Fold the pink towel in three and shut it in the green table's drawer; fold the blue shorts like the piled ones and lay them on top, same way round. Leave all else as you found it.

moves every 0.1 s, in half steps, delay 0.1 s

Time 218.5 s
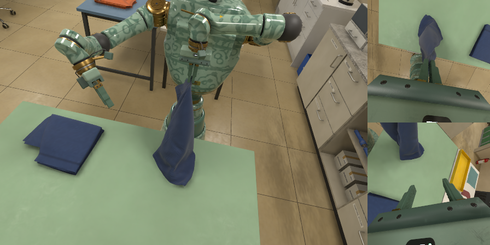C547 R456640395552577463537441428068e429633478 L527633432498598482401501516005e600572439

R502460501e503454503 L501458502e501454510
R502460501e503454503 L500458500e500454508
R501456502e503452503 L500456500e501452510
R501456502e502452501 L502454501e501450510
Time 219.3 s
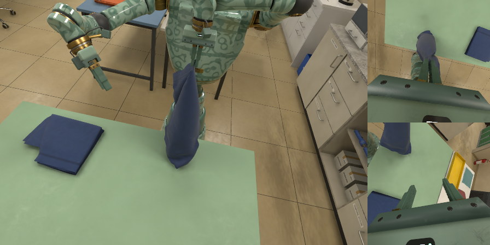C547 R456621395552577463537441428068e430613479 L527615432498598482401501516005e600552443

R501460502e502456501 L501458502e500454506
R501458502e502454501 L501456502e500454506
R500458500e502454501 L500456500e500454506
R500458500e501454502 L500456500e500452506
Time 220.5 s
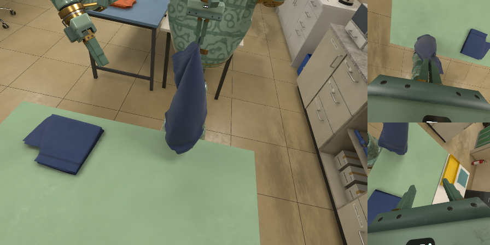C547 R456600395552577463537441428068e431588481 L527593431498598483401501516005e599526446

hold
hold
hold
hold
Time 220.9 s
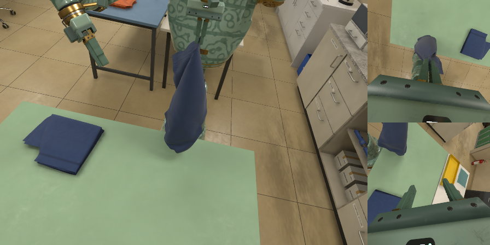C547 R456600395552577463537441428068e431588481 L527593431498598483401501516005e599526446

hold
hold
hold
hold
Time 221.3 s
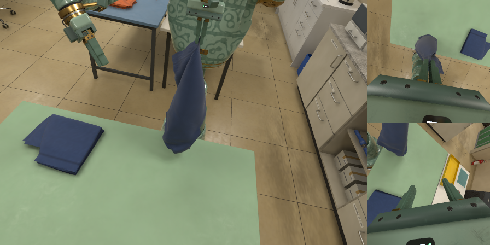C547 R456599395552577463537441428068e431588481 L527593431498598483401501516005e599526446

hold
hold
hold
hold
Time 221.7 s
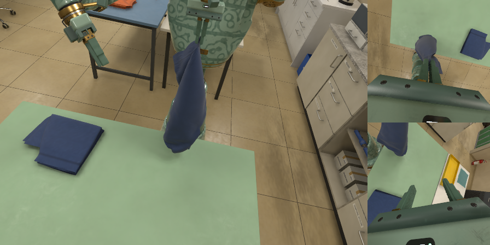C547 R456599395552577463537441428068e431588481 L527593431498598483401501516005e599526446

hold
hold
hold
hold
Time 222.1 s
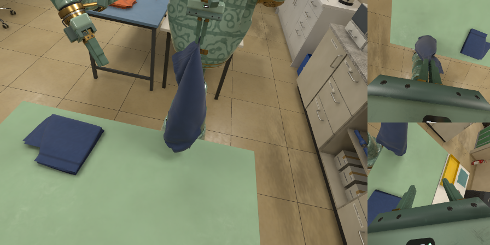C547 R456599395552577463537441428068e431588481 L527593431498598483401501516005e599526446

hold
hold
hold
hold
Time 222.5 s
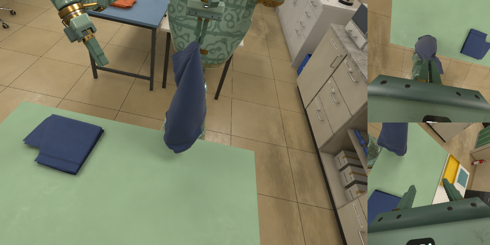C547 R456599395552577463537441428068e431588481 L527593431498598483401501516005e599526446

hold
hold
hold
hold
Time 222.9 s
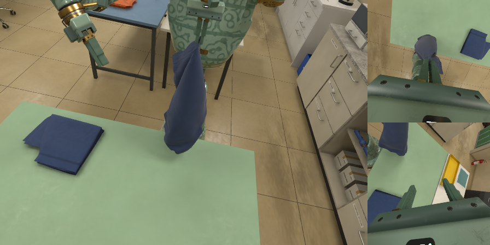C547 R456599395552577463537441428068e431588481 L527593431498598483401501516005e599526446

hold
hold
hold
hold
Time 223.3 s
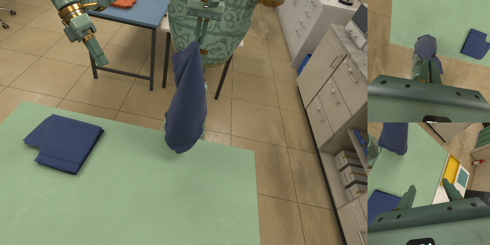C547 R456599395552577463537441428068e431588481 L527593431498598483401501516005e599526446

hold
hold
hold
hold
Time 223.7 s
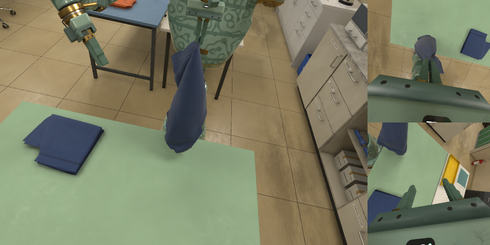C547 R456599395552577463537441428068e431588481 L527593431498598483401501516005e599526446

hold
hold
hold
hold
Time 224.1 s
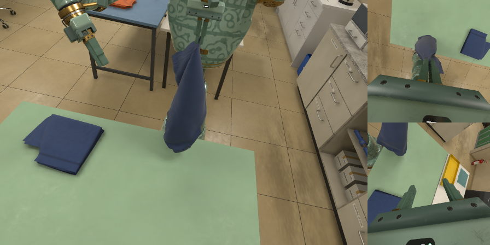C547 R456599395552577463537441428068e431588481 L527593431498598483401501516005e599526446

hold
hold
hold
hold
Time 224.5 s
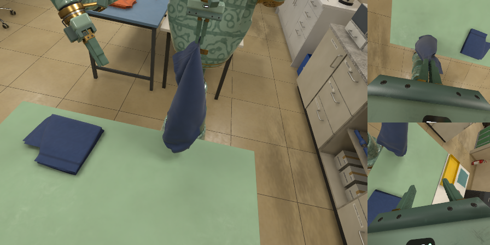C547 R456599395552577463537441428068e431588481 L527593431498598483401501516005e599526446

hold
hold
hold
hold
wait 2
